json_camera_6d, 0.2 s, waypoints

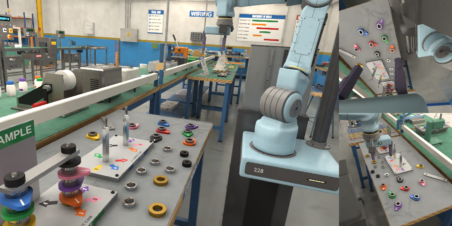R 225 -280 1098, -6 96 28, 96 14 -26, 72. Camera 404, 6 -96 -27
{"arm": {"position": [0.225, -0.280, 1.098], "rotation": [0.284, -0.257, 0.924, 0.957, 0.137, -0.256], "gripper": 0.072}}

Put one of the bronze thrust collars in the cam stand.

{"arm": {"position": [0.213, -0.283, 1.087], "rotation": [0.295, -0.293, 0.910, 0.954, 0.138, -0.265], "gripper": 0.072}}
